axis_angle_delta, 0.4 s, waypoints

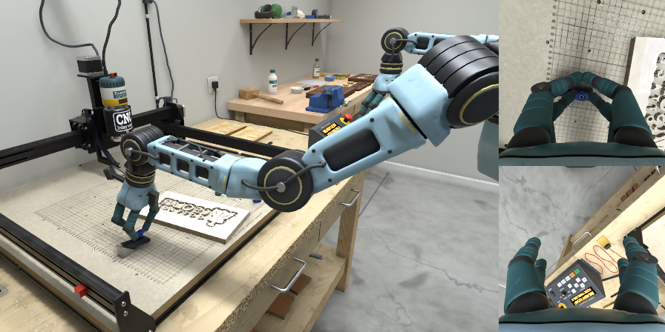R 569 13 209, 0 0 -100, 0 100 0, 112, tips 19 -66 131, 19 66 131, -19 66 131, -19 -66 131. L 379 736 44, 17 24 -96, 82 -57 0, 0, tips 19 7 129, 19 -5 128, -19 -19 132, -19 18 131. Camera -309 598 481, 90 -18 -40, -20 -98 0

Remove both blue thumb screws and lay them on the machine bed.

right position: 0.0 -0.1 0.0
left position: -1.6 0.0 0.0; rotation: 0.04 -0.04 1.00 60.5; thumb: 0.0 -0.6 -0.4; index: 0.0 1.1 -0.7; middle: 0.0 2.4 -1.0; ring: 0.0 -2.4 -1.0
